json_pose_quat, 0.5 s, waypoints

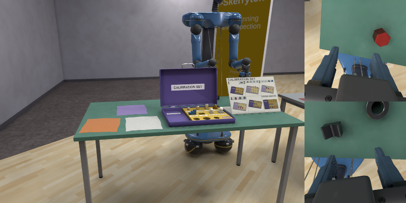R 450 -170 137, 0 0 -100, 20 -98 0, 66. L 451 170 137, 0 0 -100, 4 -100 0, 56. Base. Camera 2386 -1020 594, -95 13 -29, 14 99 -1
{"right": {"position": [0.450, -0.170, 0.137], "rotation": [0.002, -0.995, -0.102, 0.000], "gripper": 0.066}, "left": {"position": [0.451, 0.170, 0.137], "rotation": [0.000, 1.000, 0.018, -0.001], "gripper": 0.056}, "base": [0.000, 0.000, 0.000]}

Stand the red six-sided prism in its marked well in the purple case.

{"right": {"position": [0.465, -0.118, 0.081], "rotation": [0.000, -0.996, -0.091, 0.001]}, "left": {"position": [0.461, 0.108, 0.082], "rotation": [0.001, 1.000, 0.007, 0.000]}}
